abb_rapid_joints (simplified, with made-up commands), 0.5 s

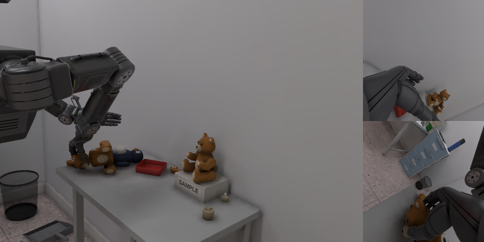R joints 100 -10 -140 90 16 -9 76, 434 153 62, 26 2 -96, -6 100 0, 51, tips 18 9 105, 17 74 105, 2 72 106, -11 65 102, -23 67 92. L joints 78 51 -116 82 47 44 132, 568 143 215, -11 -99 12, -98 13 15, 81, tips 12 11 103, 17 -88 105, 3 -90 105, -11 -90 102, -23 -88 85. Torso joints 750. Base. Camera -274 -940 562, 75 61 -25, 65 -76 6
T_ROB_R: MoveAbsJ [99.5,-10.3,-140.2,89.8,15.7,-9.3,76.1], v10, fine, tool0;
T_ROB_R: g_MoveTo 51.4;
T_ROB_R: Set_thumb [17.5,8.8,104.7];
T_ROB_R: Set_index [17.1,73.5,105.3];
T_ROB_R: Set_middle [1.9,72.1,105.7];
T_ROB_R: Set_ring [-10.7,65.4,102.4];
T_ROB_R: Set_little [-22.7,66.8,91.7];
T_ROB_L: MoveAbsJ [78.1,50.8,-116.5,81.6,47.1,44.0,131.6], v10, fine, tool0;
T_ROB_L: g_MoveTo 80.6;
T_ROB_L: Set_thumb [12.4,10.6,103.1];
T_ROB_L: Set_index [17.4,-88.0,104.6];
T_ROB_L: Set_middle [3.4,-90.1,105.1];
T_ROB_L: Set_ring [-10.6,-90.5,102.1];
T_ROB_L: Set_little [-23.4,-87.7,85.4];
Set_torso [750.1];
Set_base [0.0,0.0,0.0];

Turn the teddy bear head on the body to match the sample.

T_ROB_R: MoveAbsJ [98.7,-9.7,-139.7,89.8,18.4,-9.7,72.5], v10, fine, tool0;
T_ROB_R: g_MoveTo 80.6;
T_ROB_R: Set_thumb [14.5,-9.2,103.8];
T_ROB_R: Set_index [17.4,90.9,103.3];
T_ROB_R: Set_middle [2.9,88.5,104.7];
T_ROB_R: Set_ring [-10.7,87.6,102.4];
T_ROB_R: Set_little [-22.7,84.1,87.8];
T_ROB_L: Set_thumb [12.5,10.5,103.1];
T_ROB_L: Set_index [17.4,-89.5,103.7];
T_ROB_L: Set_middle [3.4,-90.5,105.3];
